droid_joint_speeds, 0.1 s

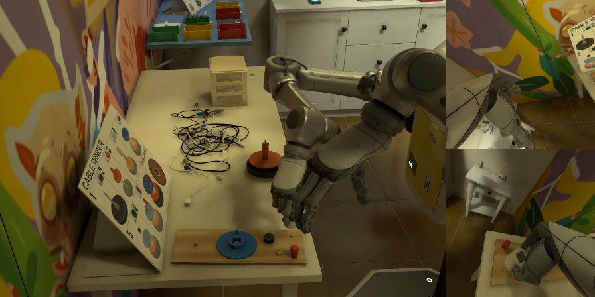R joints 90 37 -75 127 63 -62 57, 487 120 86, 0 0 -100, 50 87 0, 21, tips 14 23 134, 16 72 135, 7 48 68, -11 46 60. L joints 110 103 -67 99 -90 100 -137, 476 453 367, 1 0 -100, -91 -42 0, 104, tips 9 10 133, 25 -112 135, 6 -113 135, -11 -113 131. Torso joints 480. Base. Camera 636 1067 838, 1 -86 -50, -100 1 -3

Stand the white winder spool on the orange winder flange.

[0.10, 0.28, 0.19, 0.07, 0.46, 0.11, -0.43, 0.94, 0.000, 0.000, 0.000, 0.000, 0.000, 0.000, 0.000, 0.000, 0.000, 0.000, 0.000, 0.000, 0.00, 0.00, 0.00, 0.00, 0.00, 0.00, 0.00, 0.00, 0.000, 0.000, 0.000, 0.000, 0.000, 0.000, 0.000, 0.000, 0.000, 0.000, 0.000, 0.000, 0.000, 0.000, 0.000, 0.00]
